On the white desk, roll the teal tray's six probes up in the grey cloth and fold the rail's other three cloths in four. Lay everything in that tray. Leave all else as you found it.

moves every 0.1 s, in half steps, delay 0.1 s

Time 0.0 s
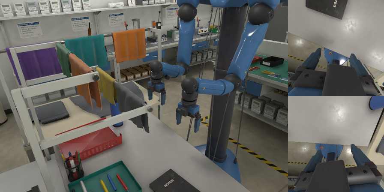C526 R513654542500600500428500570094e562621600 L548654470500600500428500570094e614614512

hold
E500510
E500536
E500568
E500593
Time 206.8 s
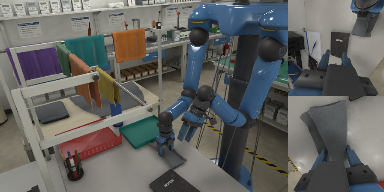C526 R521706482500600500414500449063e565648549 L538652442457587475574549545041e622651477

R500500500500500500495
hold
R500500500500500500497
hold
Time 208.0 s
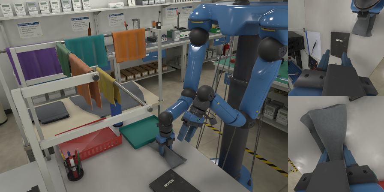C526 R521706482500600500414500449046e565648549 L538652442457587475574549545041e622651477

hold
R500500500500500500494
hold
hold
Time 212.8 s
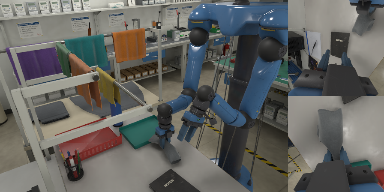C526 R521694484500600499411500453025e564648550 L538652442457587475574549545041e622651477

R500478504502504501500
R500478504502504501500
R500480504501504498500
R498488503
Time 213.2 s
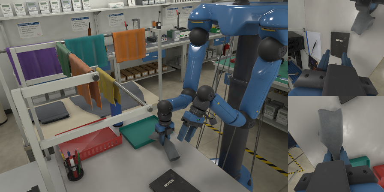C526 R520689484499600500410499457025e564648549 L538652442457587475574549545041e622651477

hold
hold
hold
hold
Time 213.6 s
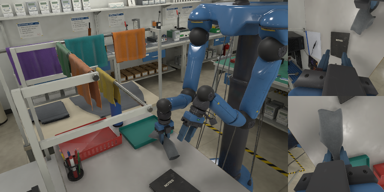C526 R520688485500600500409500458025e564648549 L538652442457587475574549545041e622651477

R502498501
hold
hold
hold
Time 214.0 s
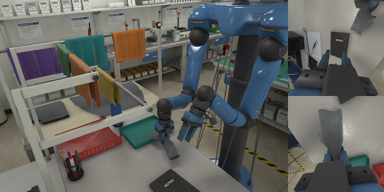C526 R520688485500600500409500458025e564648549 L538652442457587475574549545041e622651477

hold
hold
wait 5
R495494509500510504500
R489492519497520510500
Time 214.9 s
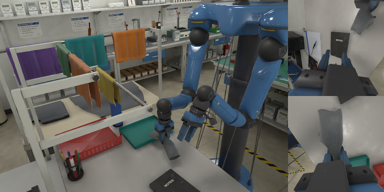C526 R520687485500600500409500458025e564648549 L538652442457587475574549545041e622651477

R488492525497522510500
R487490527499522511500
R485490526499522511500
R486492524499522511500
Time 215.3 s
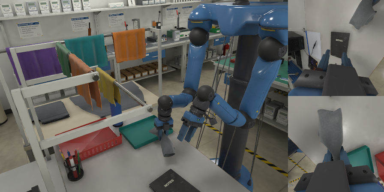C526 R517686491492600499404492474025e566650553 L538652442457587475574549545041e622651477

R486494524499522511500
R485494526499522511491
R484494528499522511491
R484494528499522511491
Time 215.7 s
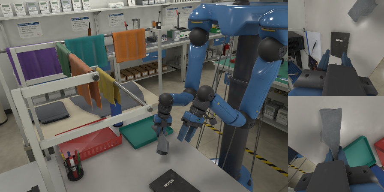C526 R514685496484599500402484491017e569651557 L538652442457587475574549545041e622651477

R484496525499522511500
R484498525499522511492
R483496527501524510492
R484498530504526509492
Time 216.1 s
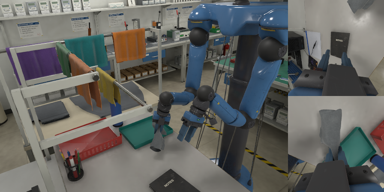C526 R510684502476597502403476508016e571652561 L538652442457587475574549545041e622651477

R484500530504526509500
R484500530504526509500
R483498531502526508500
R483498531502526508500
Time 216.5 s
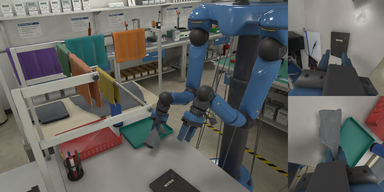C526 R506684508471595510408469526016e571652562 L538652442457587475574549545041e622651477

R483498531505526507500
R484498532505526507500
R483498531504524509500
R483498531504524509500
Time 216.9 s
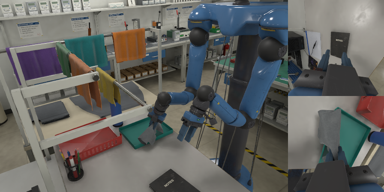C526 R503684516468593518417464543016e571652563 L538652442457587475574549545041e622651477

R484500532505526507500
R484500532505526507500
R483498531504526509500
R483498531504526509500
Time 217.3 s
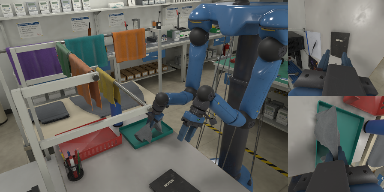C526 R499684523467590528429457556016e571652563 L538652442457587475574549545041e622651477

R483500531505520507500
R483502531508516507500
R482504533510514508500
R481504535510514508500
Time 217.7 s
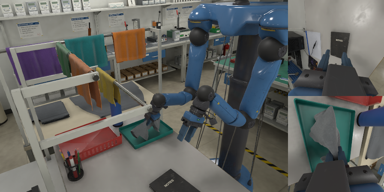C526 R495684530467587537441451564016e570652563 L538652442457587475574549545041e622651477

R481506535508512507500
R482508533508512507500
R483508531510514508500
R483508531510514508500
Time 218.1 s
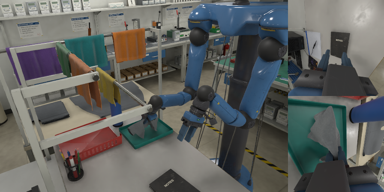C526 R490686537467583545450444566016e569652563 L538652442457587475574549545041e622651477

R484508528510514508500
R486508524508512507500
R487508523508508507500
R488508521507502504500
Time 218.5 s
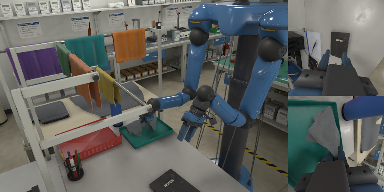C526 R487688543468578554460437567016e568651562 L538652442457587475574549545041e622651477

R489508519507500504500
R490510517507500504500
R493510517507500504500
R492510514506500506500
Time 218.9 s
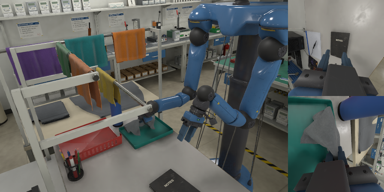C526 R485691548466574558462432563016e567651563 L538652442457587475574549545041e622651477

R492512514507500504500
R493510512507500504500
R497506505
hold
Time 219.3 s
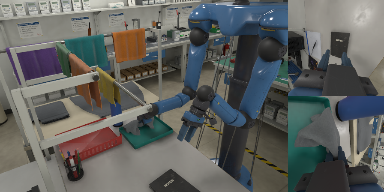C526 R483693550464570562464428560016e568651563 L538652442457587475574549545041e622651477

R500498500
hold
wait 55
R500490500498500499500
R500482500495500497500
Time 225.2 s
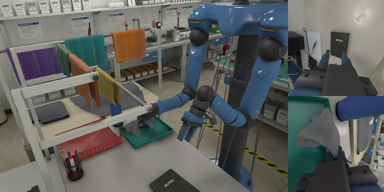C526 R483693550463570561464428560016e568651563 L538652442457587475574549545041e622651477

R501478503493500496500
R501478503493500496500
R500478500493500496500
R500478500493500496500
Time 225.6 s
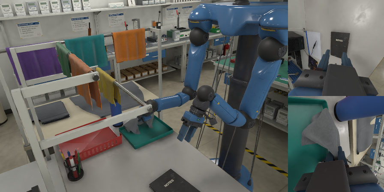C526 R483689551465574558462432563016e568652564 L538652442457587475574549545041e622651477

R499478502493500496500
R499478502494500494500
R500478500494500494500
R500478500493500496500
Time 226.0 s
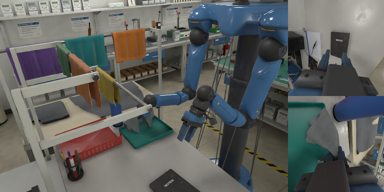C526 R483685551468578554460437567016e567651564 L538652442457587475574549545041e622651477

R499478502493500496500
R499478502495500497500
R500486500497500498500
hold
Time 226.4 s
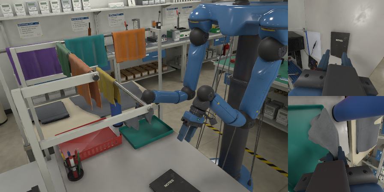C526 R482680551470581550458442570016e566651564 L538652442457587475574549545041e622651477

hold
hold
hold
hold
R504504497
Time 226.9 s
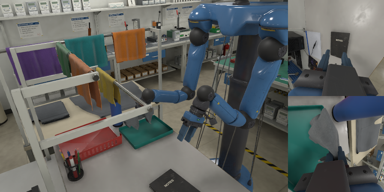C526 R482679551470582549458443570016e565651563 L538652442457587475574549545041e622651477

R507510492
R507510488
R507508488
R508508486
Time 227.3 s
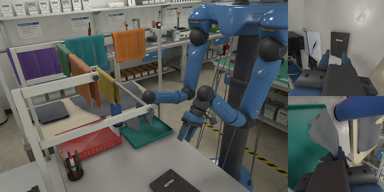C526 R484681549470582549458442570016e566651563 L538652442457587475574549545041e622651477

R510508485
R511506483
R512506482
R512506479
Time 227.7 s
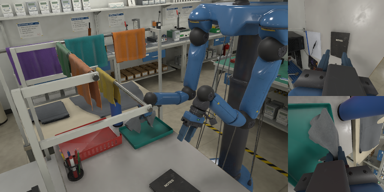C526 R486683546470582549458443570016e566651563 L538652442457587475574549545041e622651477

R512506479
R513504480
R513504480
R513506480
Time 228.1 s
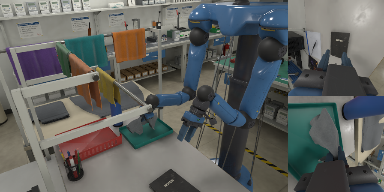C526 R488685541470582549458443570016e567651562 L538652442457587475574549545041e622651477

R512506479
R511508481498500499500
R512508482
R512508482498500499500
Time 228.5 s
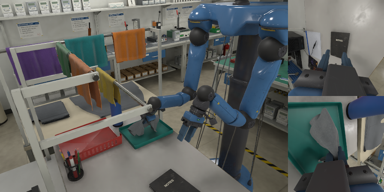C526 R491687537471582549458443570016e567651561 L538652442457587475574549545041e622651477

R512508482
R511508483498500499500
R510508483
R510510483498500499500
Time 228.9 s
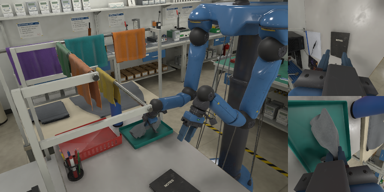C526 R493689533471583548457444571016e567651560 L538652442457587475574549545041e622651477

R511510483498500499500
R511508483498500499500
R510508483498500499500
R510510483497500498500
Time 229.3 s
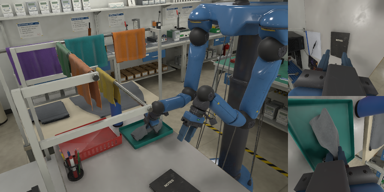C526 R496691529472584547457445572016e567651559 L538652442457587475574549545041e622651477

R509510484495500497500
R509510484
R510510485497500498500
R510510485495500497500
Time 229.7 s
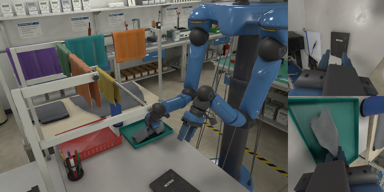C526 R498693525473585545456448573016e567651558 L538652442457587475574549545041e622651477

R510510487
R505506491498500499500
R502502497
hold
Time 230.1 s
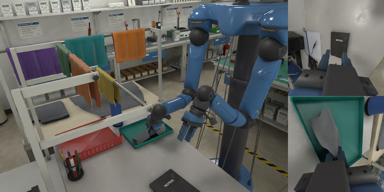C526 R499695523474587543456450574016e567651558 L538652442457587475574549545041e622651477

hold
hold
hold
hold
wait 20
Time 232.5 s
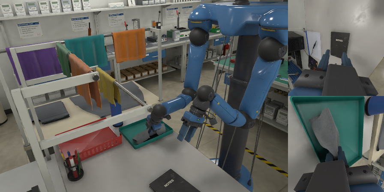C526 R499695523474587543456450575016e567651558 L538652442457587475574549545041e622651477

hold
hold
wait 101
R500502500
R501504498
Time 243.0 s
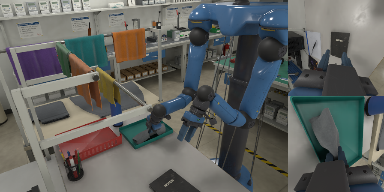C526 R499695523474587543456450574016e567651558 L538652442457587475574549545041e622651477

R501506498
R500506500
R500506500
R502506501
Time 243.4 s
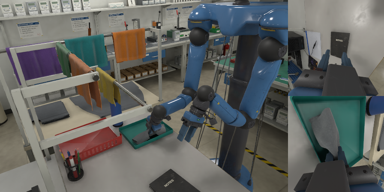C526 R499697523474587543456450575016e567651558 L538652442457587475574549545041e622651477

hold
hold
hold
hold
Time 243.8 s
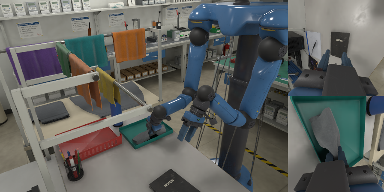C526 R499697523474587543456450575016e567651558 L538652442457587475574549545041e622651477

R500500500500500500500
hold
hold
hold
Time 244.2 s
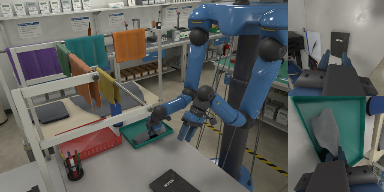C526 R499697523474587543456450575016e567651558 L538652442457587475574549545041e622651477

R500498500
hold
R500500500
hold
R500500500500500500507
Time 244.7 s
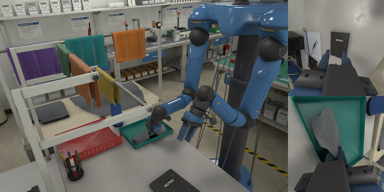C526 R499697523474587543456450575016e567651558 L538652442457587475574549545041e622651477

R500502500
R501504503501500498510
hold
R500500500
hold
